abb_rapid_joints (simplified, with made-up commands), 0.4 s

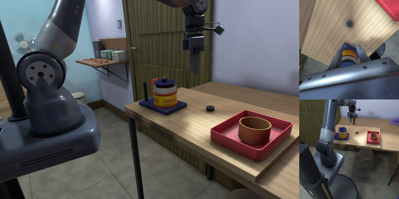R joints 4 38 74 0 69 -156, 561 -32 986, 0 1 -100, -46 -89 0, 44. Torso joints 500. Base. Camera 118 -603 1134, 37 86 -34, 90 -42 -8
MoveAbsJ [3.8,37.9,73.7,0.4,68.6,-156.4], v10, fine, tool0;
g_MoveTo 43.8;
Set_torso [500.0];
Set_base [0.0,0.0,0.0];

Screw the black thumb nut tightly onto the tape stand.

MoveAbsJ [7.6,49.0,67.6,-0.1,63.4,-160.8], v300, fine, tool0;
Set_base [-0.1,0.1,0.0];
